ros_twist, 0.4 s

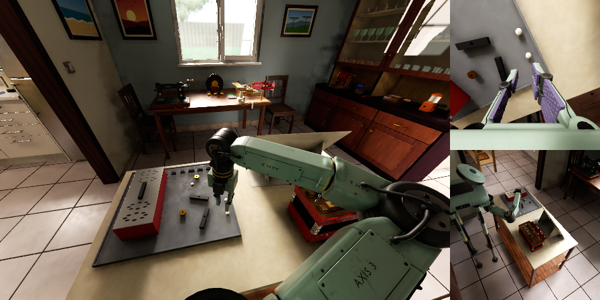R 570 -49 110, 0 -1 -100, -45 -89 0, 26. Base. Camera 243 -11 571, 81 -11 -58, -13 -99 0

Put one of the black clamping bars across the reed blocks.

twist: {linear: {x: 0.012, y: 0.151, z: -0.100}, angular: {x: -0.01, y: 0.01, z: 0.32}}
gripper: {position: 0.026}
cmd_vel: {linear: {x: 0.000, y: 0.000}, angular: {z: 0.000}}
